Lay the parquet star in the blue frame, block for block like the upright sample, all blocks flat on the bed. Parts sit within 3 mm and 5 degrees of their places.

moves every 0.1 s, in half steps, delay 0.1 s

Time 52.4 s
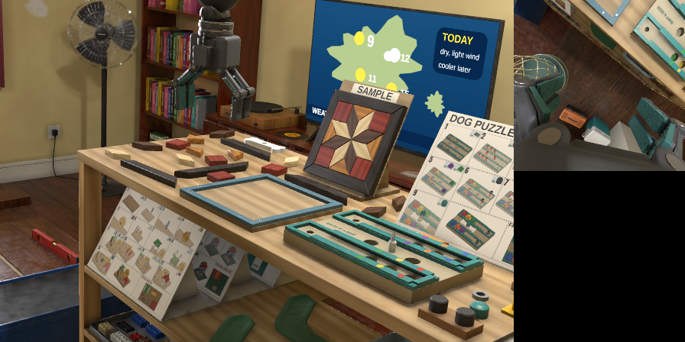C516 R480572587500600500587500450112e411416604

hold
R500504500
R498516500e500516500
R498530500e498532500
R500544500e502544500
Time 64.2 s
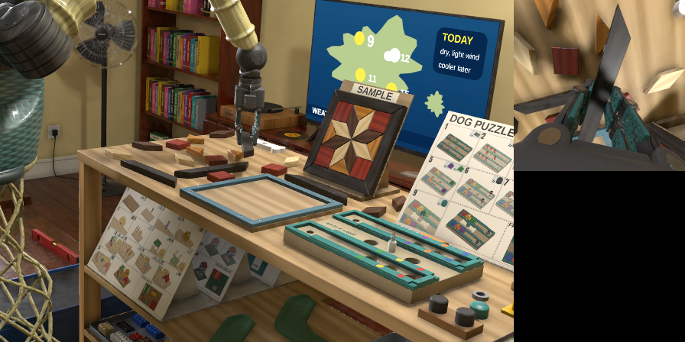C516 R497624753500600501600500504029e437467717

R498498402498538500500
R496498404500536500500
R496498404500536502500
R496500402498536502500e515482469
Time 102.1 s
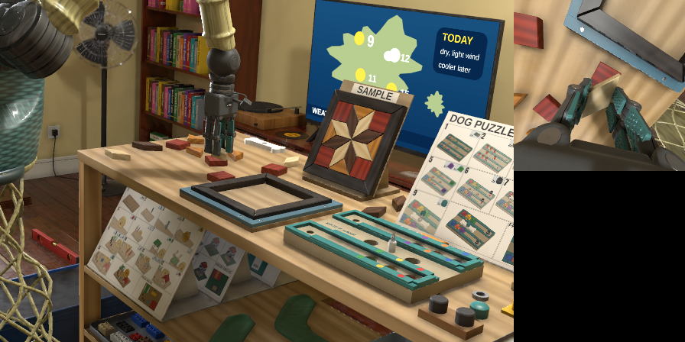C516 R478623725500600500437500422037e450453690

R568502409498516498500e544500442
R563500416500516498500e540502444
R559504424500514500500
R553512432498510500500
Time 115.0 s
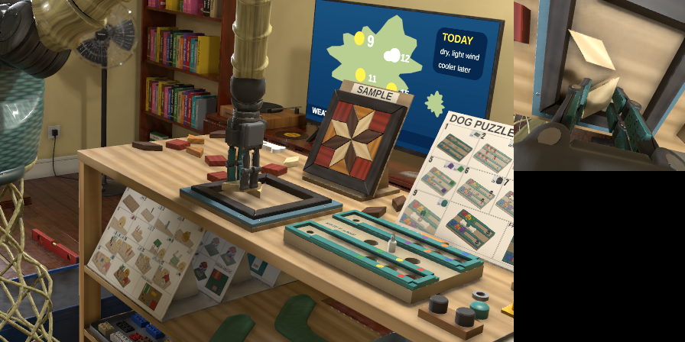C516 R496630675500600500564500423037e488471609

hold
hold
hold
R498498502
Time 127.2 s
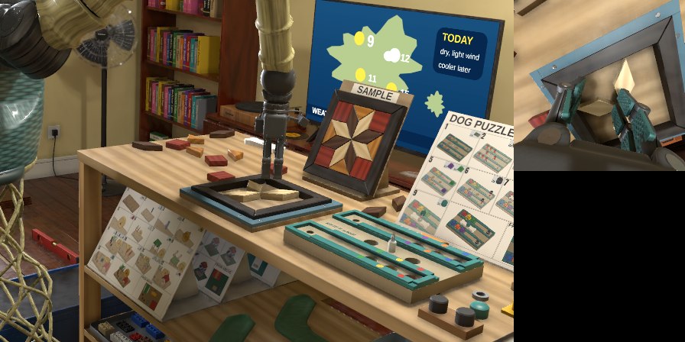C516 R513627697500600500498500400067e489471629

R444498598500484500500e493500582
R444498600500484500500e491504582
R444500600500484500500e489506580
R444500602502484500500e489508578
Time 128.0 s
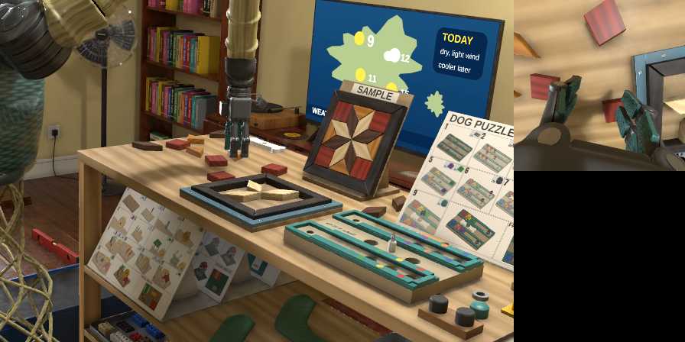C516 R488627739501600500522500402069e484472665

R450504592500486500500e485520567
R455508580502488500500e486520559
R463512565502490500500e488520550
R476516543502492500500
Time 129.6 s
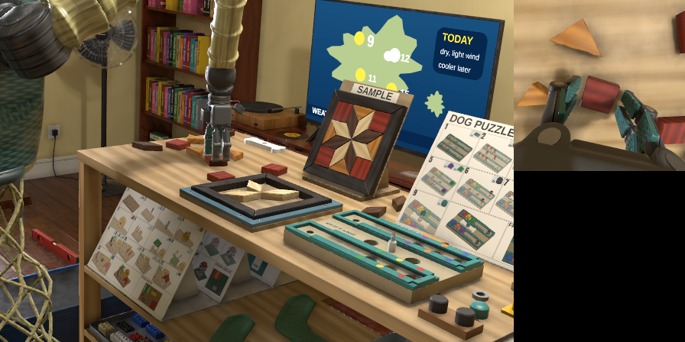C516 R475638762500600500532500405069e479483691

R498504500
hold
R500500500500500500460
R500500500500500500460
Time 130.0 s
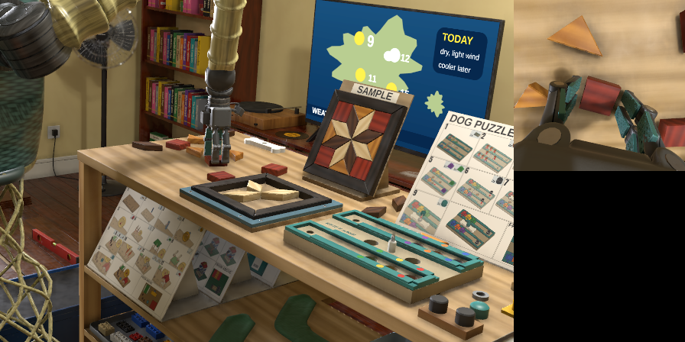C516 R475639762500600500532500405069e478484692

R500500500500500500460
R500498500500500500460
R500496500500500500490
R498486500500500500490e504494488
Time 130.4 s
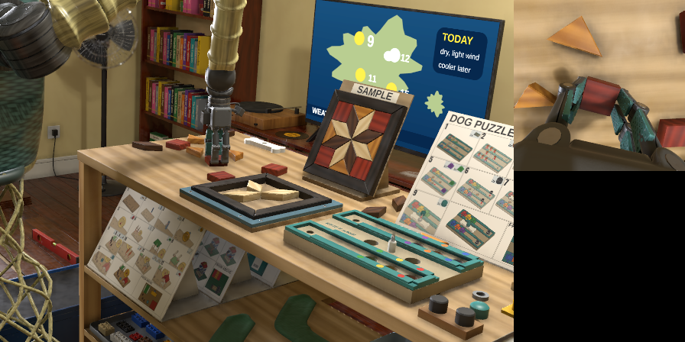C516 R475639762500600500532500405053e479484692

R500472498500500500490
R507448486500498500500
R515432469500494500500
R532438443500490500500e521464415
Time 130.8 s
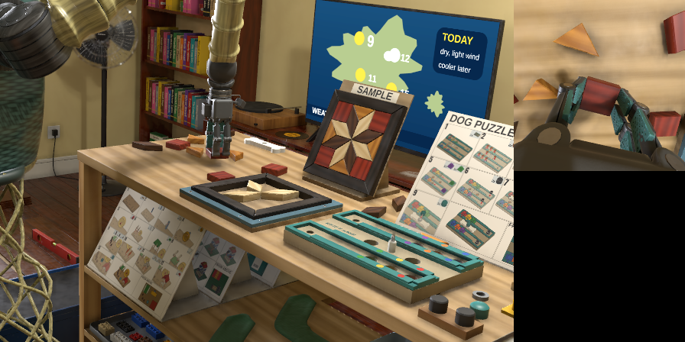C516 R476631760500600501534500406053e479480687

R545458420498488500500e532478401
R554480408498484500500
R554492406498484502500
R554498406498484500500e532500403
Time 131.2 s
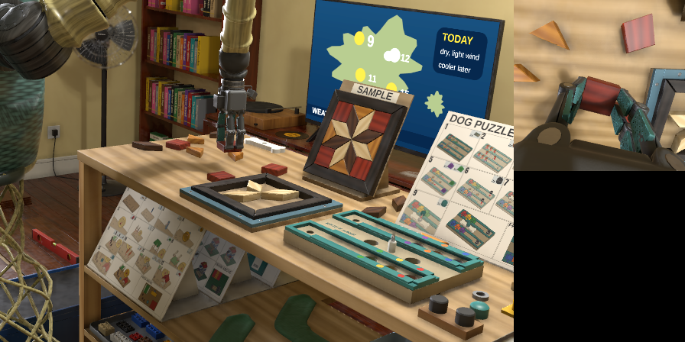C516 R487623743500600500543500410053e484474667

R554498406500484500500e530506401
R554500404500482500500e526508401
R556500404498482500500e522508401
R550504410498484500500e518512409
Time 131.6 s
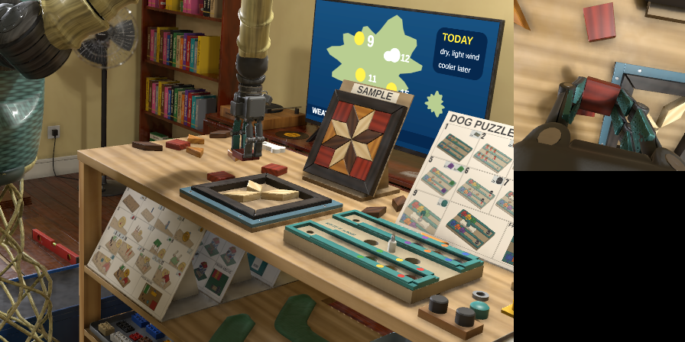C516 R497623725500600501553501415053e491475645

R545506418498486498500e513514416
R539512429498488498500
R532518445498490500500
R521524467
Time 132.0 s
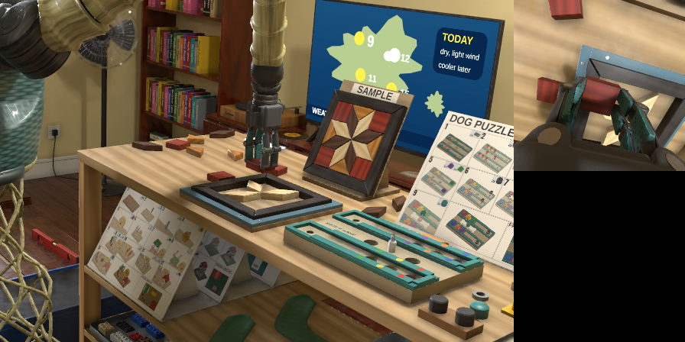C516 R508625706500600501563501422053e494478626

R511524486
R502514496
R498504500
hold
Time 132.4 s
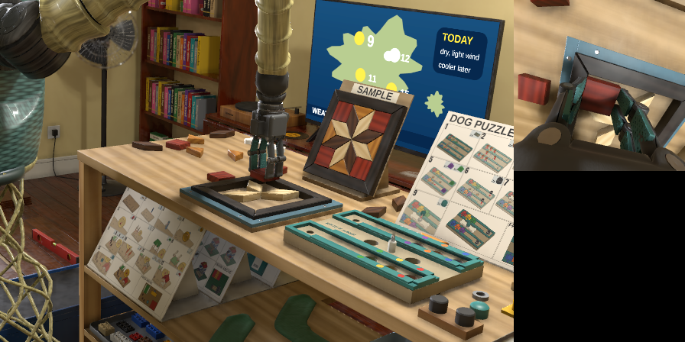C516 R510630702500600500564500423053e496481625

hold
R500504502500498500500
R498510502
R498514500
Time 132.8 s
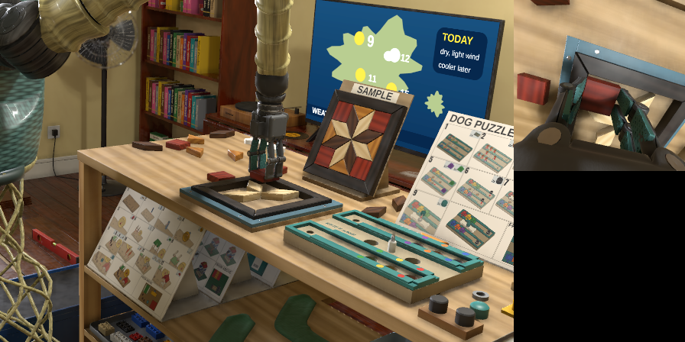C516 R510630702500600500564500423053e496481625

R498514500e506510502
R498514500
R500512500
R500506500
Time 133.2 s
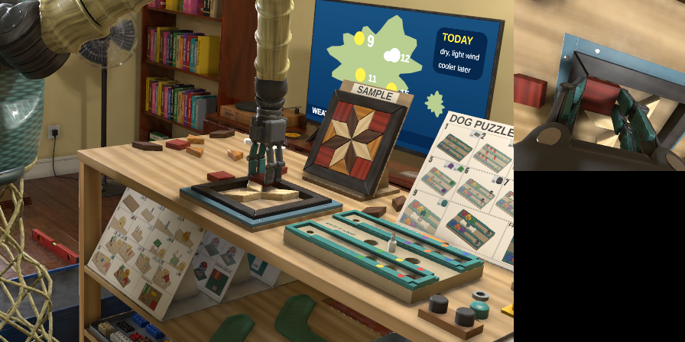C516 R510634702500600500564500423053e497483626

hold
hold
hold
R498500502500500500511
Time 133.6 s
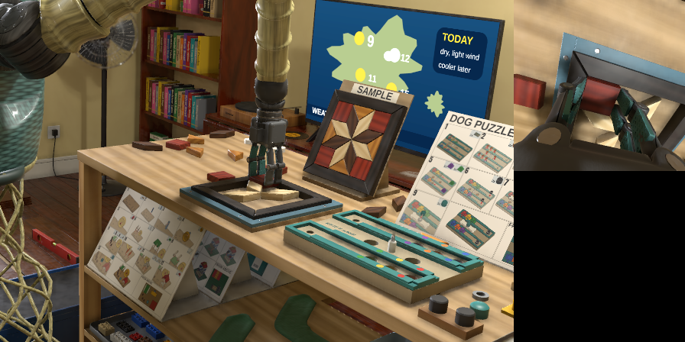C516 R510634702500600500564500423053e497483627

hold
R500498500
hold
hold
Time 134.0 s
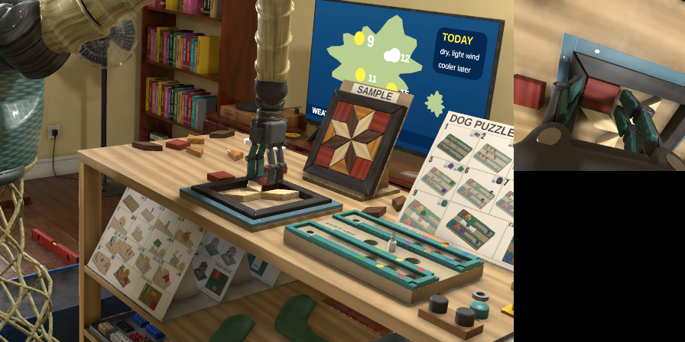C516 R510634702500600500564500423065e497483627

R498488502
R500476508500498500505
R503470530500494498500
R508470556500490500500e501502524
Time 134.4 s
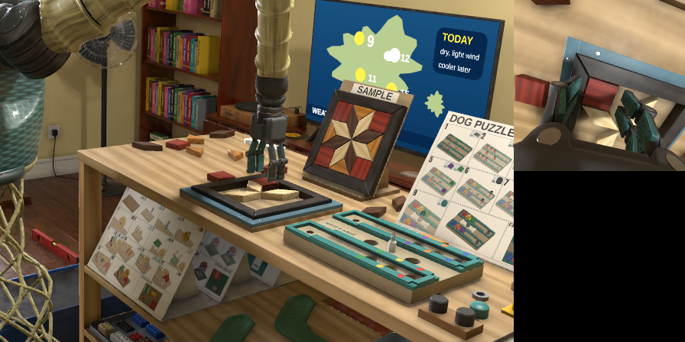C516 R510631704500600500565500424070e497482626

R513478583500484500500e508514542
R516488597500482500500e512522559
R516496601500482500500e511526571
R516498601500480500500e509528570
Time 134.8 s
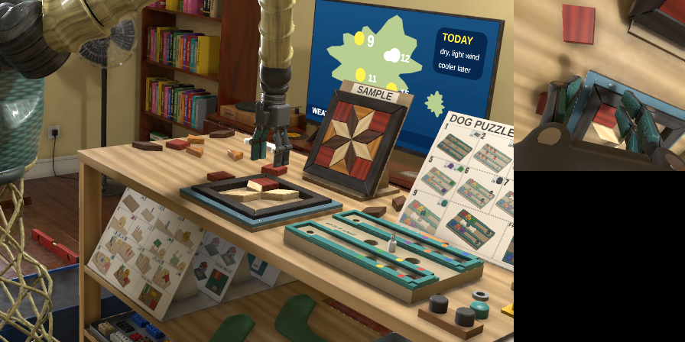C516 R513627722500600500573500432070e498484635

R514500595502482500500e505528568
R513504587502484500500e504528562
R511508574502486498500e504530554
R510514562502488498500
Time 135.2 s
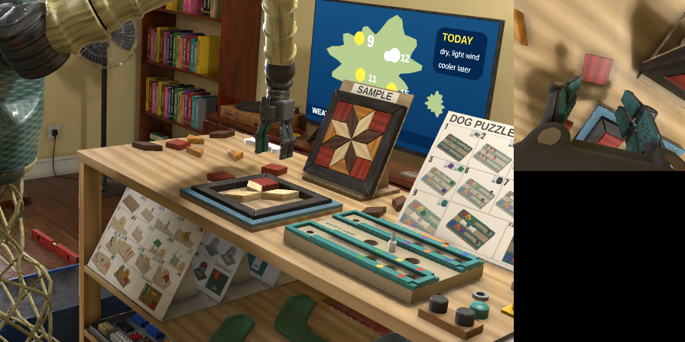C516 R516627741500600500582500442070e499490650

R506518538502492500500
R503518518
R500512504500498498500
R498504500
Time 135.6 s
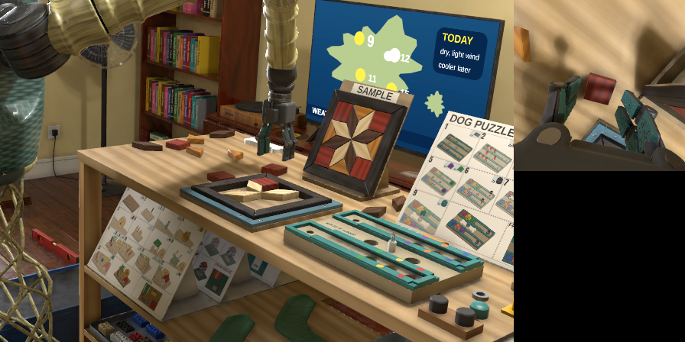C516 R518631749500600500584500446070e500496658

hold
hold
R500506500
R502516500
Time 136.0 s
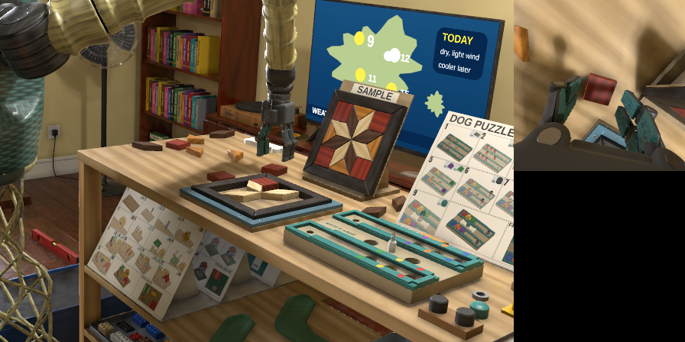C516 R518631749500600500585500447070e500495659

R500526502
R500530502
R500526500
R500520500
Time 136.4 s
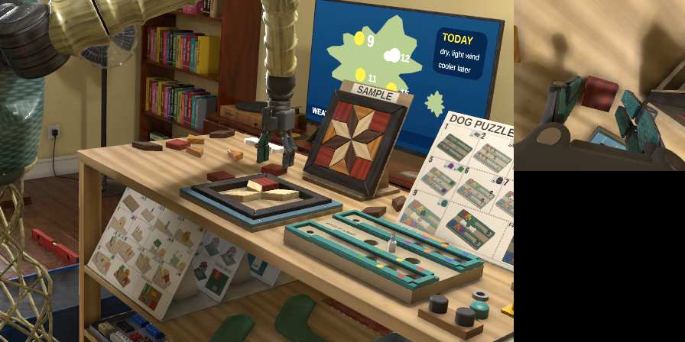C516 R518637749500600500585500447070e500498661

R498510500502500500500
hold
hold
hold
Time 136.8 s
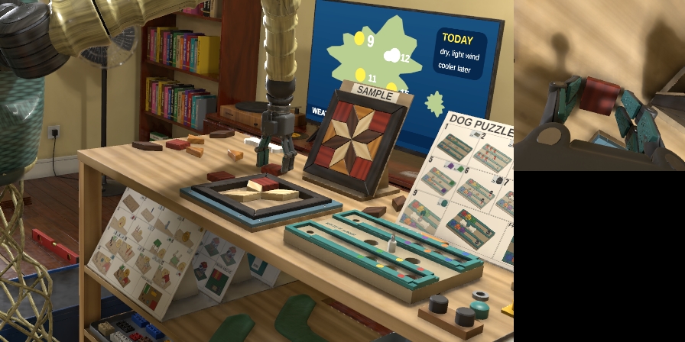C516 R518639749500600500585500447070e501500662

R500500500500500500460
R500500500500500500460
R500498500500500500460
R500498500500500500490e504504496
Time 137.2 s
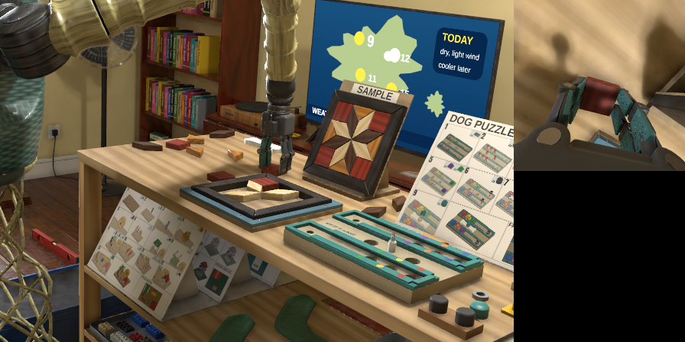C516 R518639749500600501585500447054e501500662

R498492502500500500490e502500494
R498482500500500500490e498492492
R500464494e497480482
R503442482500502500500e495468466
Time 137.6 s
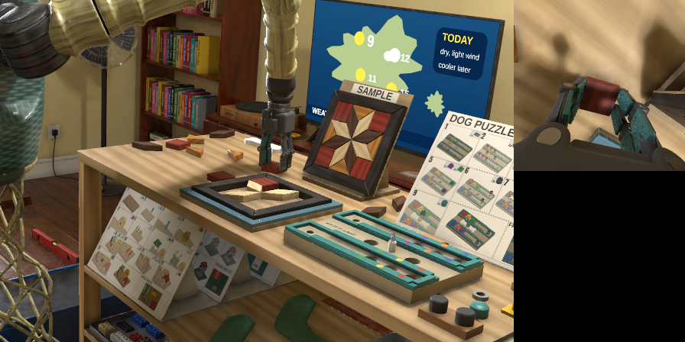C516 R518637749500600501585500447053e501499660

R506436460500506500500e494460446
R511446432500510500500e495460426
R513464412498510500500e499470416
R518482403498512502500
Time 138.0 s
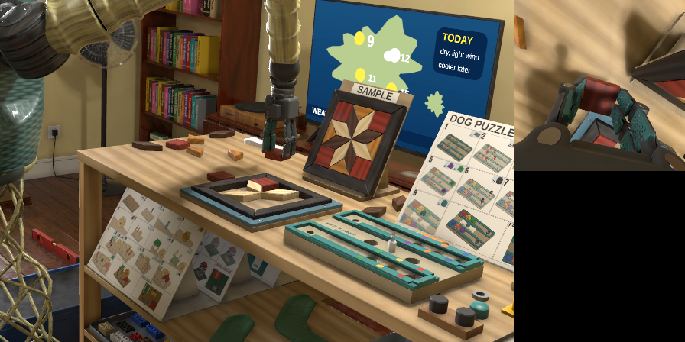C516 R520625738501600501582500443053e500491649

R518494401498514502500
R518498399498512500500e497490414
R516498399498512500500e498494412
R516500399500514500500e494494412
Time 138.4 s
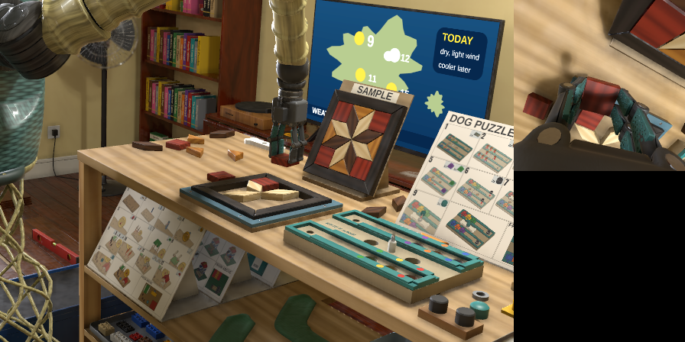C516 R524623716500600501577500436053e500487630

R518500399500514500500e491498414
R518500401498512500500e489502414
R516502405498512500500e487504419
R515506413498512500500e487506427
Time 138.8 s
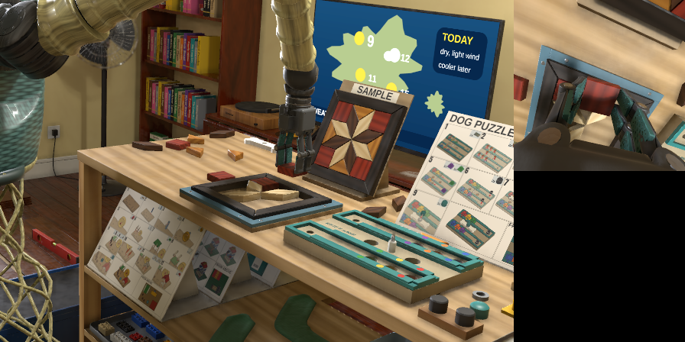C516 R528623694500600501570501428053e498487610

R513510424498510500500e490508442
R513516436498508500500e492508456
R508520454498506500500e497510474
R503522478
